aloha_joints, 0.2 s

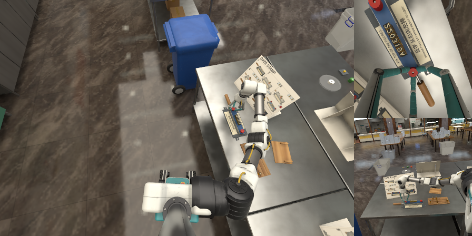R joints 50 36 -25 48 -139 93 124, 647 -426 898, 0 0 -100, 67 74 0, 20, tips 0 -16 199, 14 8 199, -14 9 199. Torso joints 494. Base. Camera 38 -8 1997, 42 2 -91, 4 -100 -1
[0.877, 0.624, -0.437, 0.832, -2.420, 1.617, 2.168, 0.11, 0.000, -0.016, 0.199, 0.014, 0.008, 0.199, -0.014, 0.009, 0.199, 0.494, 0.000, 0.000, 0.000]

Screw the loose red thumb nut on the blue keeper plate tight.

[0.856, 0.593, -0.339, 0.841, -2.503, 1.646, 2.732, 0.03, 0.000, -0.005, 0.196, -0.001, 0.001, 0.193, 0.000, -0.001, 0.194, 0.493, 0.000, 0.000, 0.000]
